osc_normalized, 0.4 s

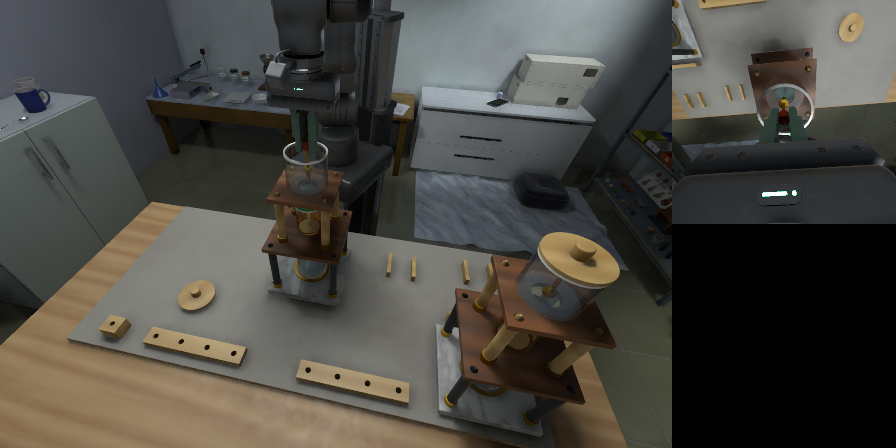R 443 190 382, 0 0 -100, 39 -92 0, 14. Base. Camera 837 521 655, -62 -41 -67, -57 82 2

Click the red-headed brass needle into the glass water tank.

[0.008, -0.008, -0.024, 0.000, 0.000, 0.000, 1.00, 0.000, 0.000, 0.000]
